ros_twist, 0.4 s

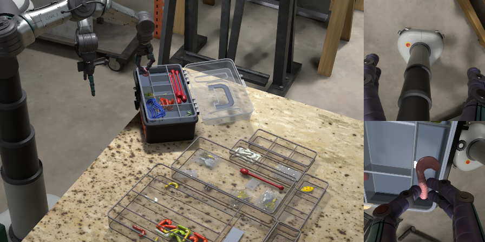R 449 -98 1033, 1 0 -100, -100 -7 -1, 5, tips 0 -9 96, 8 7 97, -8 7 97. L 276 -14 938, 0 0 -100, 0 -100 0, 83, tips 0 50 96, 8 -49 97, -8 -49 97. Camera -24 -1728 2179, 27 73 -63, 95 -32 4

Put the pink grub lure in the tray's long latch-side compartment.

right_twist: {linear: {x: -0.003, y: -0.002, z: -0.053}, angular: {x: 0.00, y: 0.00, z: 0.00}}
right_gripper: {position: 0.003}
right_thumb: {thumb_x: 0.000, thumb_y: 0.000, thumb_z: 0.000}
right_index: {index_x: 0.000, index_y: 0.000, index_z: 0.000}
right_middle: {middle_x: 0.000, middle_y: 0.000, middle_z: 0.000}
left_twist: {linear: {x: 0.000, y: 0.000, z: 0.000}, angular: {x: 0.00, y: 0.00, z: 0.00}}
left_gripper: {position: 0.083}
left_thumb: {thumb_x: 0.000, thumb_y: 0.000, thumb_z: 0.000}
left_index: {index_x: 0.000, index_y: 0.000, index_z: 0.000}
left_middle: {middle_x: 0.000, middle_y: 0.000, middle_z: 0.000}
